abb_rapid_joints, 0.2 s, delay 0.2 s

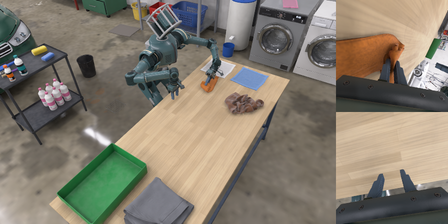R joints 121 73 -110 114 -78 95 -140, 387 -343 144, 1 0 -100, 0 -100 0, 42. L joints 66 44 -78 102 107 -50 43, 451 31 34, 0 -77 -64, 0 -64 77, 11. Torso joints 293. Base. Camera 1217 -1493 1350, -45 57 -69, 81 58 -4
T_ROB_R: MoveAbsJ [121.4,73.2,-110.1,114.3,-77.9,95.3,-139.6], vmax, fine, tool0;
T_ROB_R: g_MoveTo 42.0;
T_ROB_L: MoveAbsJ [66.4,43.8,-77.6,101.8,106.9,-49.9,42.8], vmax, fine, tool0;
T_ROB_L: g_MoveTo 10.9;
Set_torso [293.0];
Set_base [0.0,0.0,0.0];

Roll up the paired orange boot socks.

T_ROB_L: MoveAbsJ [66.4,44.0,-77.5,101.8,107.0,-50.0,42.7], vmax, fine, tool0;
T_ROB_L: g_MoveTo 14.9;
Set_base [0.0,-0.1,0.0];
